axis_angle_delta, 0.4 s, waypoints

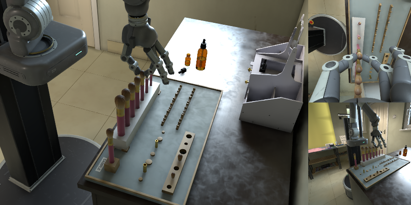R 393 147 189, 8 2 -100, 98 18 8, 11, tips 0 -18 175, 30 93 177, 0 16 178, -30 93 177. Base. Camera 893 -697 865, -36 68 -64, 87 49 3

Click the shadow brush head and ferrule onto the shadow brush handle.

position: 0.0 -0.1 -0.5; rotation: -0.17 0.98 -0.06 0.9; gripper: 0.0; thumb: 0.0 2.9 -1.5; index: 0.0 0.0 0.0; middle: 0.0 -4.4 -2.7; ring: 0.0 0.0 0.0
base: 0.0 0.0 0.0
